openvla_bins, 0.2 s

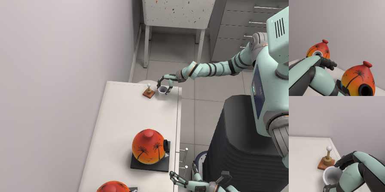R 96 -33 1484, -39 82 42, -69 -56 45, 41, tips 13 11 104, 18 64 105, 3 64 105. L 151 288 1100, -41 -52 75, 91 -24 33, 81, tips 13 10 103, 18 -89 104, 3 -89 105. Base. Camera 1188, 0 -62 -78

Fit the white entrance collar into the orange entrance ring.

128 125 124 128 128 128 82 128 128 128 128 128 128 128 128 128 128 128 128 128 128 128 255 128 128 128 128 128 128 128 128 128 128 128 128
